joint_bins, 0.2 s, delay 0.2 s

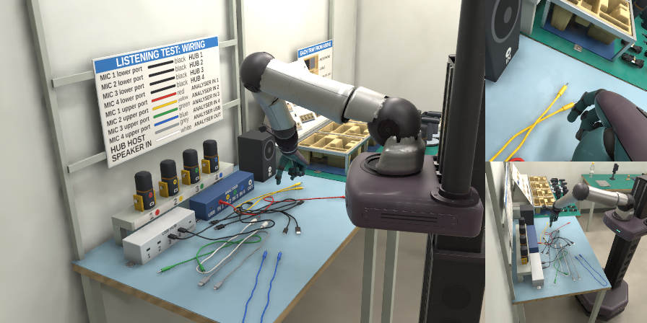R joints 13 74 -49 92 61 23 37, 394 -434 64, 24 9 -97, -44 -88 -19, 42, tips 15 6 121, 16 82 117, 6 44 74, -10 40 66, -22 39 59. Torso joints 774. Base. Camera 93 1106 729, 27 -90 -35, -96 -27 -4

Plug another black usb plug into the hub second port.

129 147 110 108 119 157 181 58 128 132 128 128 129 128 128 128 128 128 128 128 128 128 128 128 128 128 128
